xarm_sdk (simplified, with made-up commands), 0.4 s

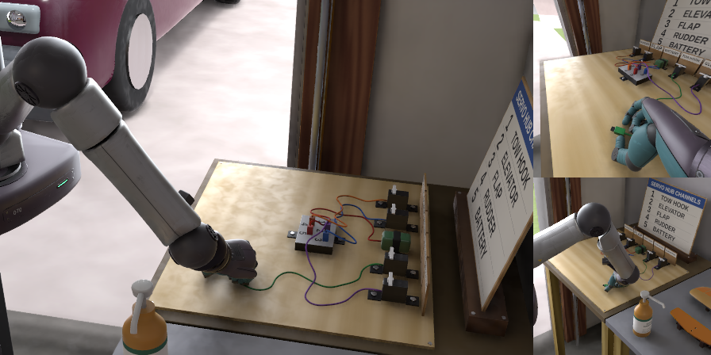R 475 155 -2, -43 31 -85, 58 81 0, 11, tips 17 29 107, 17 66 108, 6 44 74, -10 40 66, -21 39 59. Camera 1027 -842 833, -37 79 -48, 89 45 4
arm.set_servo_cartesian([475.3, 154.8, -1.9, 179.9, -32.0, 144.6])
arm.set_gripper_position(94)
arm.move_thumb(17.0, 29.2, 106.6)
arm.move_index(17.3, 65.7, 108.1)
arm.move_middle(6.2, 43.8, 74.0)
arm.move_ring(-9.6, 40.0, 66.0)
arm.move_little(-21.3, 38.9, 59.4)

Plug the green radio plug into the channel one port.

arm.set_servo_cartesian([474.9, 154.9, -6.5, 179.8, -31.9, 144.6])
arm.set_gripper_position(100)
arm.move_thumb(17.0, 29.1, 106.7)
arm.move_index(17.1, 65.6, 108.0)
arm.move_middle(6.2, 43.8, 74.2)
arm.move_ring(-9.7, 40.0, 66.1)
arm.move_little(-20.5, 38.7, 59.7)
